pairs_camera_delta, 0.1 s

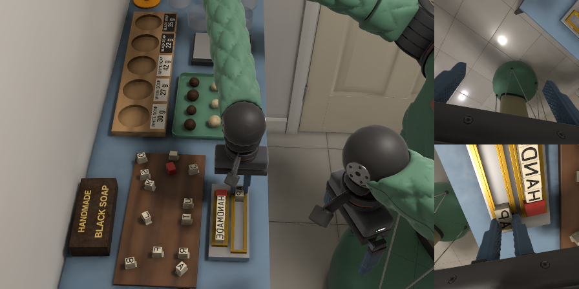R 50 96 1239, -1 65 76, -100 -3 2, 17. L 215 153 911, -1 66 76, -36 -71 61, 110. Camera 1038, 1 -66 -76

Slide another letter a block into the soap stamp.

R: position x=+0 y=+6 z=-3 rotation rx=+0.0 ry=+0.1 rz=-0.1 grip=-17 | L: position x=+0 y=+0 z=+0
